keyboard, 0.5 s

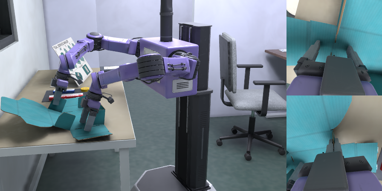R -444 521 1521, -32 94 -13, -38 0 92, 6. L -268 567 1340, -34 93 -14, -38 0 93, 90. Base. Camera 585, 0 31 95, 100 2 0

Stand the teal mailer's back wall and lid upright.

R> d42 f1 w14 i2 e4 z2
